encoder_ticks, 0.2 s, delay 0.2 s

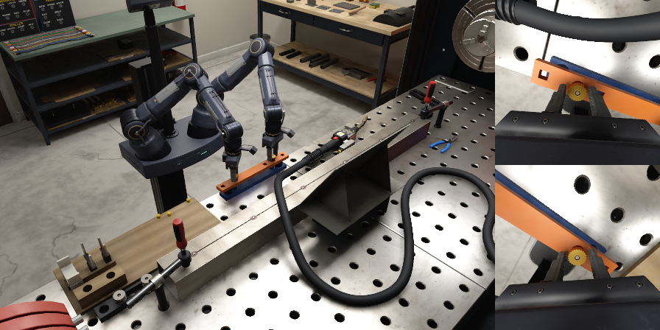R joints -70 77 -66 90 54 65 134, 416 39 939, -1 0 -100, 66 -76 -1, 39. L joints 29 36 31 105 -48 55 -133, 416 260 939, 0 0 -100, 29 -96 0, 39. Torso joints 557. Base. Camera 1516 -765 1988, -63 50 -59, 64 77 -2
1254,2926,1295,3072,2664,2791,3569,39,2378,2462,2397,3242,1496,2676,535,39,557,0,0,2048

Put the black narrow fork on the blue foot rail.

1249,2886,1272,3072,2623,2822,3546,39,2388,2418,2422,3232,1543,2718,510,39,558,0,0,2048
